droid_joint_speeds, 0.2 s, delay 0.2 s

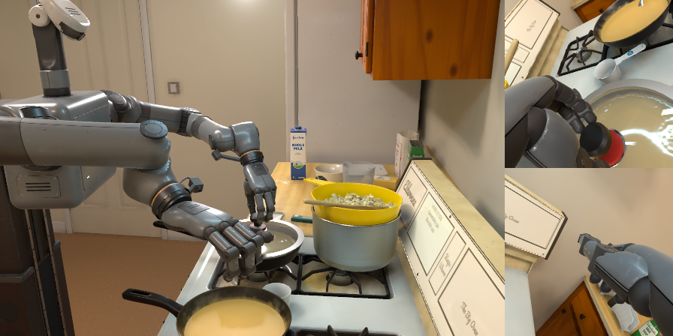R joints 110 121 -115 127 -143 62 -96, 504 -468 1165, 32 -26 -91, 71 -58 41, 0, tips 66 95 79, 27 81 104, 6 85 110, -16 79 105. L joints 52 59 -57 120 70 -55 8, 524 46 1058, 0 1 -100, -48 88 1, 44, tips 16 -16 124, 26 -77 125, 6 -76 124, -14 -43 57. Torso joints 770. Base. Camera 568 -1065 1507, -5 96 -28, 100 4 -3

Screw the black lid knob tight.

[0.00, -0.01, 0.00, 0.00, 0.00, 0.00, 0.00, 1.00, 0.000, 0.000, 0.000, 0.000, 0.000, 0.000, 0.000, 0.000, 0.000, 0.000, 0.000, 0.000, -0.08, -0.53, -0.17, 0.05, -1.25, -1.34, 2.11, 0.54, 0.000, 0.000, 0.000, 0.000, 0.000, 0.000, 0.000, 0.000, 0.000, 0.001, 0.004, 0.016, 0.000, 0.000, 0.000, 0.00]
